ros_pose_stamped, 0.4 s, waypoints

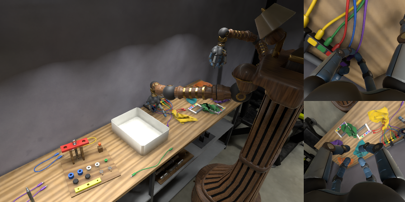R 506 -213 486, 1 0 -100, 99 14 1, 44, tips 0 -32 178, 31 0 179, 0 31 178, -32 0 179. L 820 206 19, 0 -6 -100, -100 -2 0, 163, tips 0 148 155, 10 2 179, 0 -34 132, -12 2 179. Base. Camera -287 1387 1170, 58 -60 -54, -69 -72 5
right_pose: {position: {x: 0.5063, y: -0.2128, z: 0.4864}, orientation: {x: 0.656, y: 0.754, z: 0.002, w: 0.002}}
right_gripper: {position: 0.0435}
right_thumb: {thumb_x: 0.0000, thumb_y: -0.0317, thumb_z: 0.1785}
right_index: {index_x: 0.0315, index_y: -0.0001, index_z: 0.1786}
right_middle: {middle_x: 0.0002, middle_y: 0.0314, middle_z: 0.1785}
right_ring: {ring_x: -0.0317, ring_y: -0.0001, ring_z: 0.1787}
left_pose: {position: {x: 0.8202, y: 0.2059, z: 0.0192}, orientation: {x: 0.713, y: -0.701, z: 0.020, w: 0.020}}
left_gripper: {position: 0.1630}
left_thumb: {thumb_x: 0.0000, thumb_y: 0.1484, thumb_z: 0.1547}
left_index: {index_x: 0.0097, index_y: 0.0016, index_z: 0.1788}
left_middle: {middle_x: 0.0001, middle_y: -0.0342, middle_z: 0.1323}
left_ring: {ring_x: -0.0118, ring_y: 0.0019, ring_z: 0.1792}
base: {forward: 0.0000, left: 0.0000, turn_left: 0.000}

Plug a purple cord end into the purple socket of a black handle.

right_pose: {position: {x: 0.5065, y: -0.2130, z: 0.4862}, orientation: {x: 0.656, y: 0.754, z: 0.002, w: 0.003}}
right_gripper: {position: 0.0436}
right_thumb: {thumb_x: 0.0000, thumb_y: -0.0318, thumb_z: 0.1785}
right_index: {index_x: 0.0313, index_y: -0.0001, index_z: 0.1788}
right_middle: {middle_x: 0.0002, middle_y: 0.0315, middle_z: 0.1785}
right_ring: {ring_x: -0.0318, ring_y: 0.0000, ring_z: 0.1787}
left_pose: {position: {x: 0.8259, y: 0.2070, z: 0.0184}, orientation: {x: 0.711, y: -0.703, z: 0.024, w: 0.021}}
left_gripper: {position: 0.1631}
left_thumb: {thumb_x: 0.0000, thumb_y: 0.1480, thumb_z: 0.1550}
left_index: {index_x: -0.0007, index_y: -0.0060, index_z: 0.1718}
left_middle: {middle_x: 0.0001, middle_y: -0.0343, middle_z: 0.1323}
left_ring: {ring_x: 0.0053, ring_y: -0.0063, ring_z: 0.1690}
base: {forward: -0.0001, left: 0.0000, turn_left: 0.000}
